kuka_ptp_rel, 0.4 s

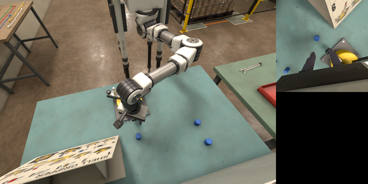R joints -22 97 84 87 84 96 149, 763 -208 144, 0 1 -100, -57 -82 0, 45. Torso joints 641. Base. Camera 998 -224 679, -58 10 -81, 24 97 -5

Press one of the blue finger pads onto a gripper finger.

PTP_REL {A1 1.87, A2 -4.84, A3 4.80, A4 -5.43, A5 4.55, A6 -5.09, A7 4.04}
GRIP(50.8)
